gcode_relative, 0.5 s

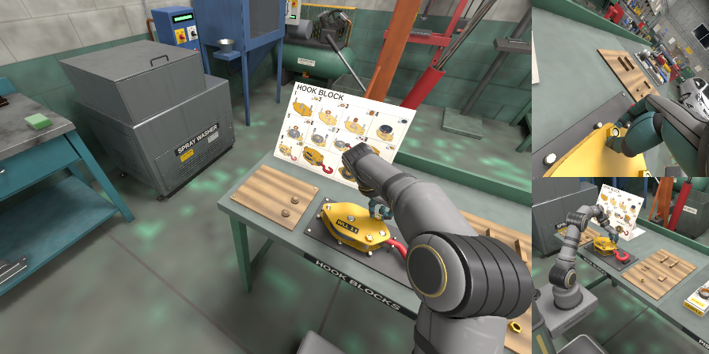R 506 135 61, 0 1 -100, 17 -99 -1, 6, tips 12 26 104, 14 52 105, 6 38 53. Base. Camera 9 203 590, 61 38 -69, 53 -85 0

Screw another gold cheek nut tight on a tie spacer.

G91 G1 X-0.9 Y0.6 Z0.6 A-0.1 B0.3 C-17.5 S0.0
